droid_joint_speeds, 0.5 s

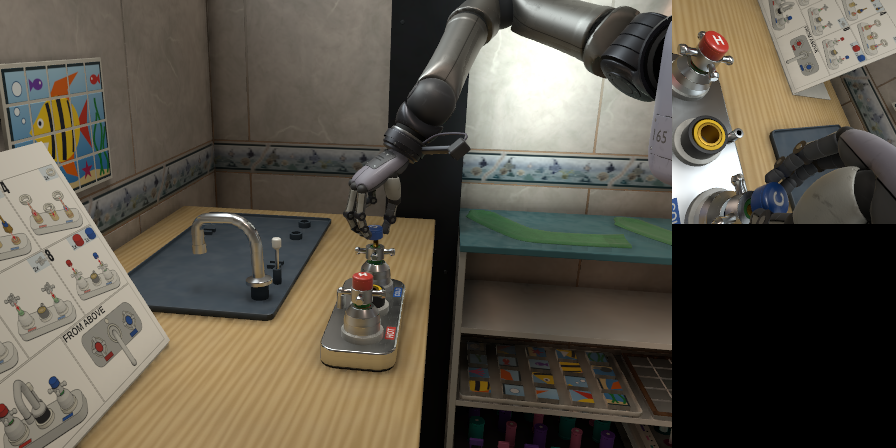R joints 129 58 31 125 55 38 -112, 460 -162 122, -3 -2 -100, 96 26 -3, 19, tips 12 23 104, 19 54 105, 5 55 106, -8 36 47. Torso joints 824. Base. Camera 626 705 396, -12 -95 -29, -99 12 1

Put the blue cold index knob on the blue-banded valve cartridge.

[-0.01, 0.02, -0.01, 0.02, -0.05, 0.01, 0.02, 0.96, 0.000, 0.000, 0.000, 0.000, 0.000, 0.000, 0.000, 0.000, 0.000, 0.000, 0.000, 0.000, 0.000, 0.000, 0.000, 0.000]
